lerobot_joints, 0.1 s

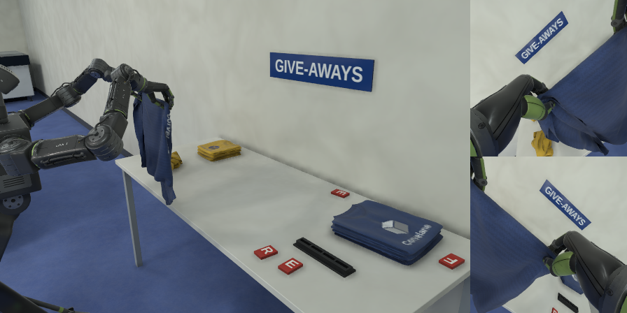R joints 102 47 -62 96 66 -80 37, 576 -210 508, 35 6 -94, 92 16 35, 0, tips 19 48 120, 21 64 127, 3 60 126, -13 54 122, -28 55 109. L joints 106 21 -68 89 57 -85 54, 579 20 506, 34 -7 -94, -92 18 -34, 1, tips 20 -46 121, 22 -64 127, 5 -60 126, -13 -53 122, -28 -55 109. Torso joints 467. Base. Camera -37 -1601 828, 53 78 -34, 82 -57 -3
{"right_j1.pos": 102.3, "right_j2.pos": 46.7, "right_j3.pos": -62.1, "right_j4.pos": 96.3, "right_j5.pos": 66.1, "right_j6.pos": -80.3, "right_j7.pos": 37.2, "right_grip.pos": 0, "right_thumb_x.pos": 19.1, "right_thumb_y.pos": 48.4, "right_thumb_z.pos": 120.4, "right_index_x.pos": 20.6, "right_index_y.pos": 63.8, "right_index_z.pos": 126.8, "right_middle_x.pos": 3.2, "right_middle_y.pos": 60.0, "right_middle_z.pos": 125.5, "right_ring_x.pos": -12.8, "right_ring_y.pos": 53.7, "right_ring_z.pos": 122.4, "right_little_x.pos": -27.8, "right_little_y.pos": 54.9, "right_little_z.pos": 109.5, "left_j1.pos": 105.9, "left_j2.pos": 20.6, "left_j3.pos": -68.0, "left_j4.pos": 88.5, "left_j5.pos": 56.9, "left_j6.pos": -84.9, "left_j7.pos": 53.7, "left_grip.pos": 1, "left_thumb_x.pos": 19.7, "left_thumb_y.pos": -46.2, "left_thumb_z.pos": 121.1, "left_index_x.pos": 22.1, "left_index_y.pos": -63.7, "left_index_z.pos": 126.7, "left_middle_x.pos": 4.9, "left_middle_y.pos": -59.9, "left_middle_z.pos": 126.1, "left_ring_x.pos": -12.6, "left_ring_y.pos": -53.2, "left_ring_z.pos": 121.8, "left_little_x.pos": -28.0, "left_little_y.pos": -54.9, "left_little_z.pos": 109.2, "t1.pos": 467.2, "forward.pos": 0.0, "left.pos": 0.0, "turn_left.pos": 0.0}

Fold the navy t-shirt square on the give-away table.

{"right_j1.pos": 98.6, "right_j2.pos": 47.5, "right_j3.pos": -62.9, "right_j4.pos": 100.0, "right_j5.pos": 64.7, "right_j6.pos": -79.6, "right_j7.pos": 40.2, "right_grip.pos": 0, "right_thumb_x.pos": 21.2, "right_thumb_y.pos": 79.4, "right_thumb_z.pos": 100.0, "right_index_x.pos": 19.5, "right_index_y.pos": 32.0, "right_index_z.pos": 112.6, "right_middle_x.pos": 4.5, "right_middle_y.pos": 46.3, "right_middle_z.pos": 118.6, "right_ring_x.pos": -12.6, "right_ring_y.pos": 52.2, "right_ring_z.pos": 121.9, "right_little_x.pos": -27.7, "right_little_y.pos": 54.9, "right_little_z.pos": 109.5, "left_j1.pos": 102.1, "left_j2.pos": 23.1, "left_j3.pos": -68.5, "left_j4.pos": 93.0, "left_j5.pos": 56.1, "left_j6.pos": -84.7, "left_j7.pos": 55.5, "left_grip.pos": 0, "left_thumb_x.pos": 21.4, "left_thumb_y.pos": -80.2, "left_thumb_z.pos": 98.9, "left_index_x.pos": 19.7, "left_index_y.pos": -33.8, "left_index_z.pos": 113.2, "left_middle_x.pos": 4.9, "left_middle_y.pos": -45.8, "left_middle_z.pos": 118.9, "left_ring_x.pos": -12.5, "left_ring_y.pos": -53.0, "left_ring_z.pos": 121.3, "left_little_x.pos": -27.9, "left_little_y.pos": -55.3, "left_little_z.pos": 109.2, "t1.pos": 467.2, "forward.pos": 0.0, "left.pos": 0.1, "turn_left.pos": 0.0}
